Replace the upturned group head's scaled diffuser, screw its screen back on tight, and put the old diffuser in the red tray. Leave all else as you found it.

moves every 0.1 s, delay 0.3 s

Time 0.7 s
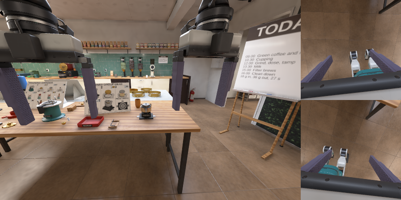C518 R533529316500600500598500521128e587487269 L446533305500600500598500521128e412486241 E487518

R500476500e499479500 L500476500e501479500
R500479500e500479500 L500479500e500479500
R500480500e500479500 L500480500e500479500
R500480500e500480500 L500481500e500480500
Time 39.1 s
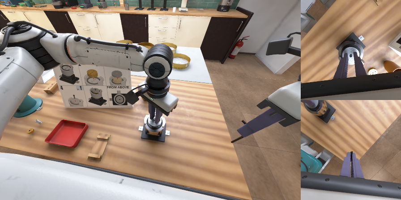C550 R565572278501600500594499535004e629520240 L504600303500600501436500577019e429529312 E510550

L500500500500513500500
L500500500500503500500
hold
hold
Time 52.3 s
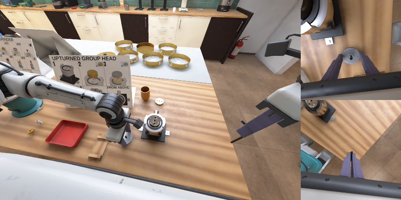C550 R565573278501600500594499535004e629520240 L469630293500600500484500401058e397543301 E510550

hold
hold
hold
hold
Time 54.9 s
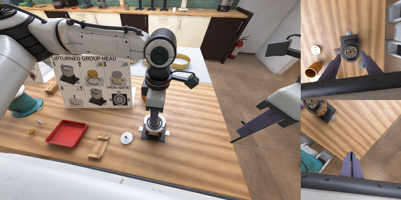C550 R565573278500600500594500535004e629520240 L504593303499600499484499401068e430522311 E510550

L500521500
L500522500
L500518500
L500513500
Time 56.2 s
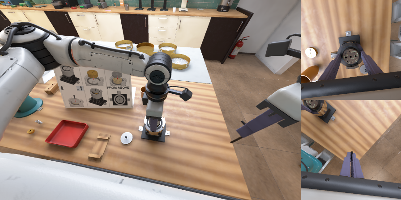C550 R565573278500600500594500535004e629520240 L504605303499600500484499401060e430529312 E510550

L500500500500500500490
L500500500500500500490
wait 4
L499485501
L495471501e493484497
L479473504e477484494
L461482508e459490490
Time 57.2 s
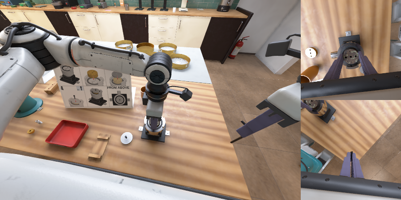C550 R565573278500600500594500535004e629520240 L504605303499600500484499401051e430529312 E510550

L449491511500500499500
L443497512
L440500513
L441500513
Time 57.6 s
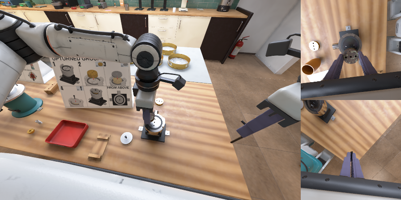C550 R565573278500600500594500535004e629520240 L497595304499600500484500401051e419523310 E510550

L443502512e452506467
L447507510e459507467
L460519508501500501500e470513474
L474533506e484515485
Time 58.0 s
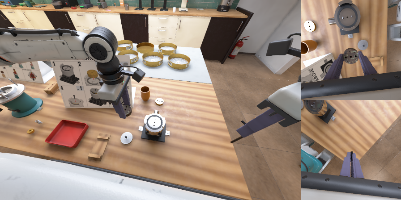C550 R565573278500600500594500535004e629520239 L469594311501600500484500401051e394527298 E510550

L487547503e493516494
L496555501500500500500e500517501
L500552500
L501543500
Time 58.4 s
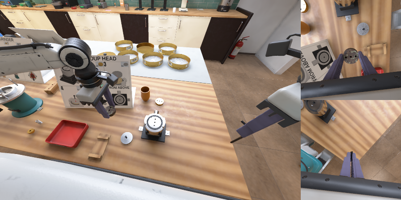C550 R565573278500600500594500535004e629520240 L451603314500600500484500401051e381532287 E510550

L501529500
L501516500
L500506500
hold
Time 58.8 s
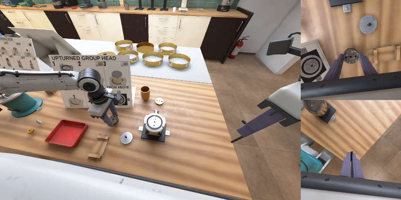C550 R565572278500600500594500535004e629520240 L450625314500600500484500401051e381539288 E510550

hold
L500501500500500500517
hold
hold
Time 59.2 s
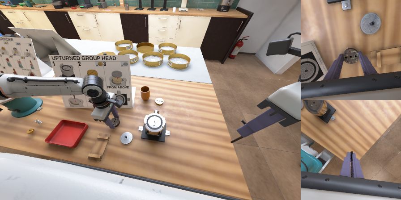C550 R565572278500600500594500535004e629520240 L450629315500600500484500401051e382541289 E510550

hold
hold
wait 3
L500490500
L500478500
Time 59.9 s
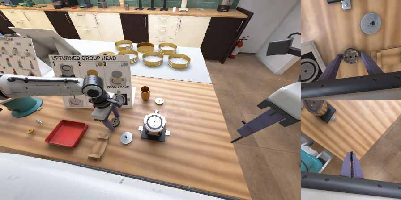C550 R565572278500600500594500535004e629520240 L450629315500600500484500401068e382541289 E510550

L500462500
L500449500
L502442501500499500500e498478497
L506444503499497500500e504477503
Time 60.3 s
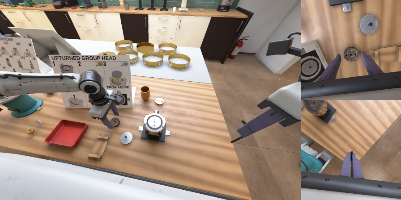C550 R565572278500600500594500535004e629520240 L450622314500600501484501401068e381539288 E510550

L517457509499490500500
L529472517499481501500
L541486524500473501500
L551495529500468500500
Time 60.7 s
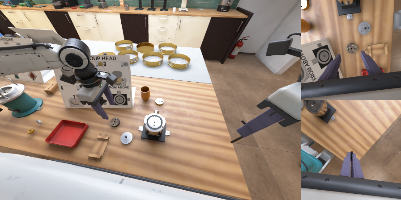C550 R565573278500600500594500535004e629520240 L452599316501600501488501401068e380531287 E510550

L554500531500466500500e553492532
L554501532500465500500
L554500532501465499500
L555500531501465499500
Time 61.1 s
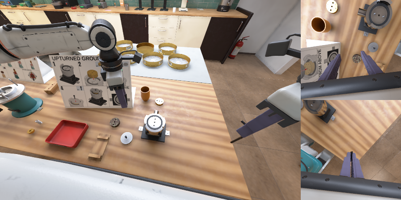C550 R565573278500600500594500535004e629520240 L471593327500600500530500405068e397526300 E510550

L554501532501465499500
L553503531502467500500
L545512526502472500500e553505502
L534524520501478499500e542511500
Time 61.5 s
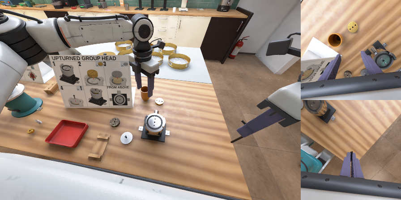C550 R565573278500600500594500535004e629520240 L492593339499600499570500429068e423525311 E510550

L519539514501487499500e525520500
L507549507502495499500
L501542503
L500527501
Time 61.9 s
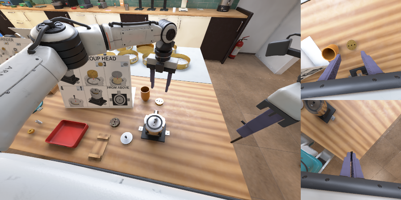C550 R565573278500600500594500535004e629520240 L511598349499600499594500465068e447528312 E510550

L500513500
L499505500
L499501501500500500500
hold
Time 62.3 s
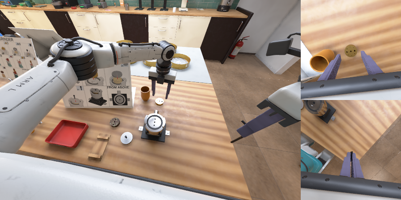C550 R565573278500600500594500535004e629520240 L513616351500600500595500469068e450537312 E510550

hold
L501510499
L501519499500499500500
R500500500 L501522500
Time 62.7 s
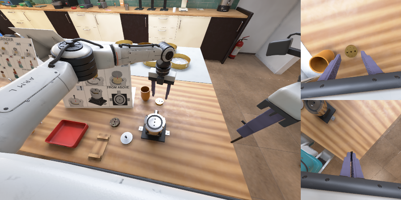C550 R565573278500600500594500535004e629520240 L513616351500600500595500469068e450537312 E510550

L500520500
L500518500
L500515500
L500508500
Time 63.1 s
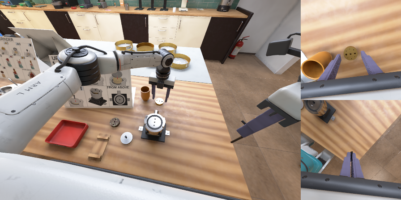C550 R565573277500600500594500535004e629520240 L514624351500600500595500470068e451541312 E510550

hold
L500500500
hold
L500500500500500500460
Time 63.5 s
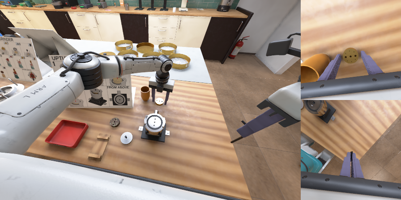C550 R565573277500600500594500535004e629520240 L513629351500600500595500470068e452545312 E510550

L500500500500500500460
L500500500500500500460
L500500500500500500460
L500500500500500500490
L500500500500500500490
L500500500500500500490e501495500
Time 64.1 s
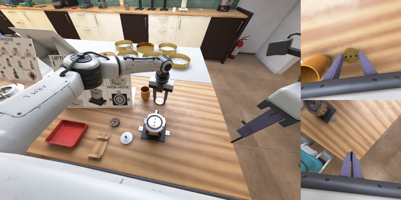C550 R565573277500600500594500535004e629520240 L513629351500600500595500470051e452545312 E510550

Le501496500
hold
hold
hold
hold
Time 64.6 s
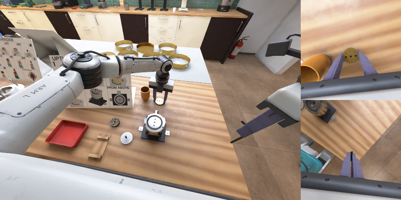C550 R565573277500600500594500535004e629520240 L513629351500600500595500470051e452544312 E510550

L500492500
L500481500
L500463501
L500450500
L500444499500501500500e495470500
L499446495499504500500e495471499
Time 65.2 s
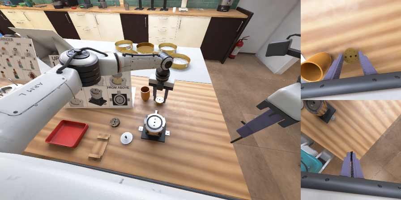C550 R565573277500600500594500535004e629520239 L513625351500600500595500470051e451542312 E510550

L497456485499513500500e489475499
L494470473500523500500
L492485459500534500500
L489494449499543501500
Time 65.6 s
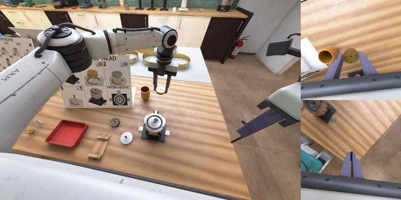C550 R565573277500600500594500535004e629520239 L513602350500600500594500467051e448530312 E510550

L488500444499547501500e475497499
L488501443499548500500e478496498
L488501444499547500500
L490501448499544501500
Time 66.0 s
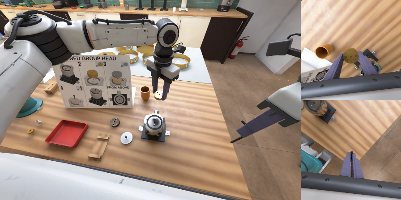C550 R565573277500600500594500535004e629520239 L509594330500600501560501420051e438525312 E510550

L493501461499533501500
L495501475499521500500
L498501488499510500500
hold
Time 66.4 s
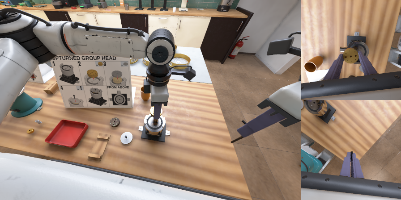C550 R565572278500600500594500535004e629520240 L504594307500600501497501400051e430524312 E510550

hold
hold
L500505500
L500510500
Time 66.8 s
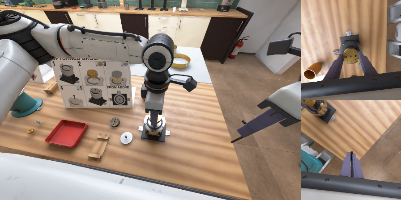C550 R565572277500600500594500535004e629520240 L504595303500600500484500401051e429525312 E510550

L500512500
L500512500
L500510500
L500508500
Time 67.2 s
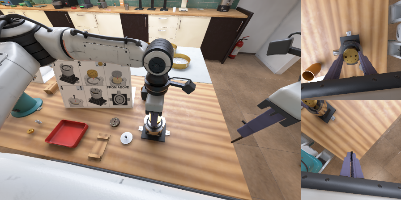C550 R565572277500600500594500535004e629520240 L504598303500600500484500401051e429526312 E510550

L500507500
L500506500
L500504500
hold
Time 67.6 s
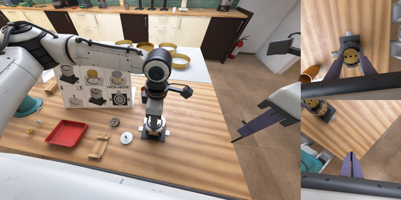C550 R565572277500600500594500535004e629520240 L503602303500600500484500401051e429529312 E510550

hold
L500499500
hold
hold
hold
L500500500500500500517
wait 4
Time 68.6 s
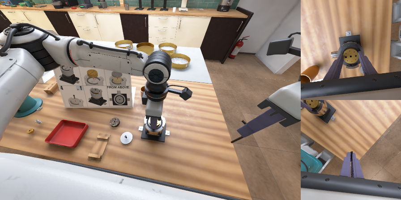C550 R565572277500600500594500535004e629520240 L503604303500600500484500401051e429529312 E510550

hold
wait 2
L498486499500500500508
L492474497
L474479492
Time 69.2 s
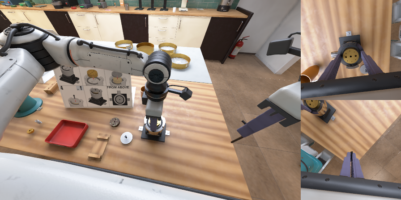C550 R565572277500600500594500535004e629520240 L503604303500600500484500401068e429529312 E510550

L455492488
L446498486
L445501485e446501479
L452509486e453505478
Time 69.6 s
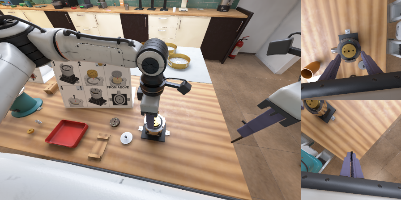C550 R565572278500600500594500535004e628520240 L498596301500600501484501401068e423526311 E510550

L462520489e464511481
L476533494
L489542497
L497536498
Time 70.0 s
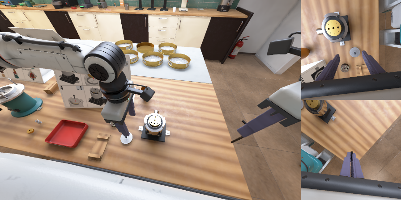C550 R565572278500600500594500535004e629520240 L476597295501600501484501401076e400527303 E510550

L500523499
L500511500
L500503501500500500500
hold
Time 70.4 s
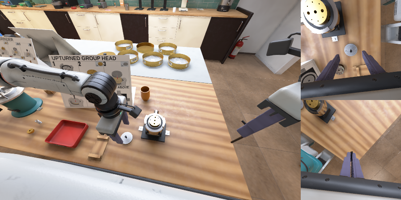C550 R565573277500600500594500535004e629520239 L469611293500600500484500401076e395536300 E510550

L500500500
L500502500
L500510499
L500519500
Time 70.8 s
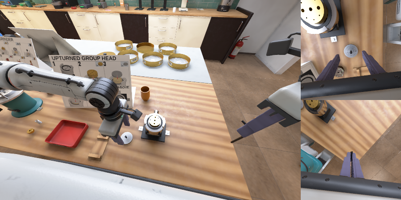C550 R565573277500600500594500535004e629520240 L469615293500600500484500401076e395538300 E510550

L500523500
L500524500
L500521500
L500516500
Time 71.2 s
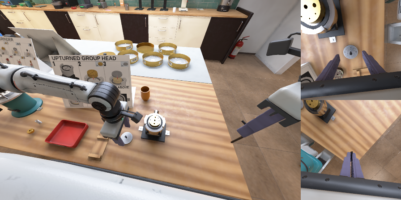C550 R565573277500600500594500535004e629520240 L469620293500600500484500401076e395540300 E510550

L500509499
hold
L500500500
hold
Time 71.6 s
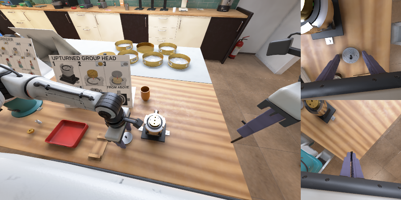C550 R565573277500600500594500535004e629520240 L469629293500600500484500401076e396545300 E510550

L500500500500500500460
L500500500500500500460
L500500500500500500460
L500500500500500500460
L500500500500500500490
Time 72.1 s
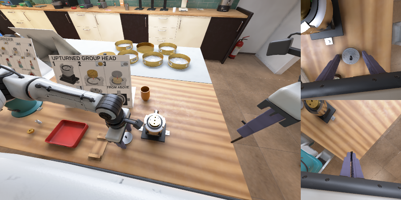C550 R565573277500600500594500535004e629520240 L469630293500600500484500401076e396545300 E510550

L500500500500500500490
L500500500500500500490
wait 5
L500491500e500492501
L500480500
L500464500
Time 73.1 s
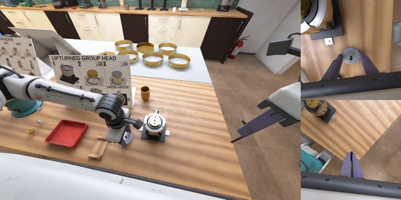C550 R565573277500600500594500535004e629520240 L469630293500600500484500401058e396545300 E510550

L500451500
L500444500
L503444501e501469499
L512453503
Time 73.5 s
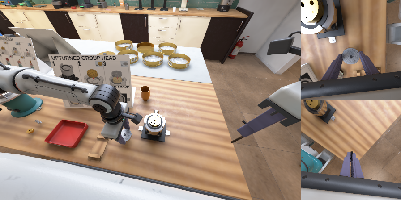C550 R565572277500600500594500535004e629520240 L469621293500600500484500401058e395540300 E510550

L524465506
L539481511
L550493515
L554499515
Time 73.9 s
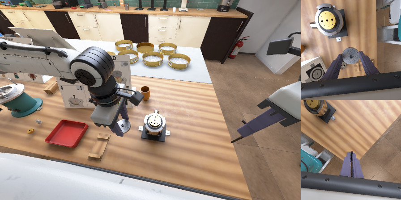C550 R565572278500600500594500535004e629520240 L473596294500600500484500401058e396528300 E510550

L552500514e551497514
L540500511e537497508
L526500508e523499504
L512501504e510499501
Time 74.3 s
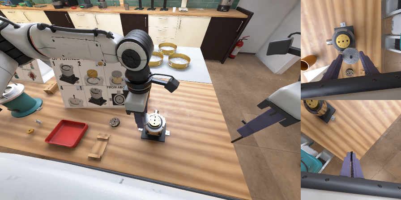C550 R565572277500600500594500535004e629520240 L494592300499600499484499401058e417524309 E510550

Le502500500
hold
hold
L500504501
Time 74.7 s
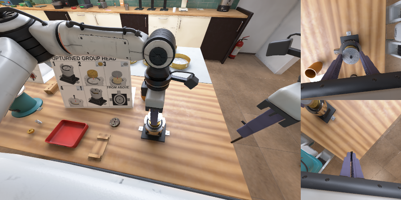C550 R565573277500600500594500535004e629520240 L504592303500600500484500401058e429523311 E510550

L501509501
L501510501
L500510500
L500510500
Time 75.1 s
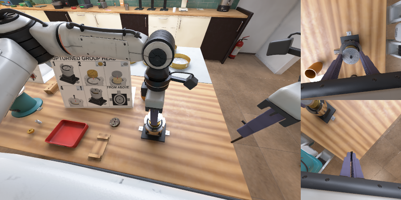C550 R565572278500600500594500535004e629520240 L504594303500600500484500401058e429524312 E510550

L500509500
L500508500
L499509500
L499509500
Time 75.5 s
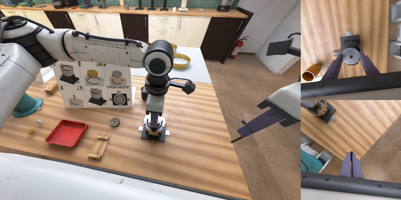C550 R565573277500600500594500535004e629520240 L504598303500600500484500401058e429527312 E510550

L500508500
L500508500
hold
hold
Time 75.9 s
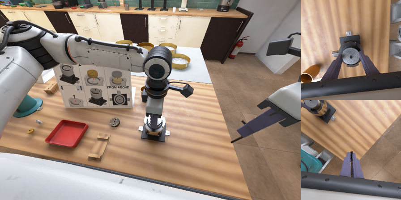C550 R565572278500600501594500535004e629520240 L504601303500600500484500401058e429528312 E510550

hold
L500500500
hold
hold
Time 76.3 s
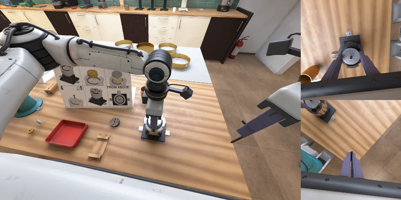C550 R565573278500600500594500535004e629520240 L504603303500600500484500401058e429529312 E510550

hold
L500500500500500500512
hold
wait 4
L500494500
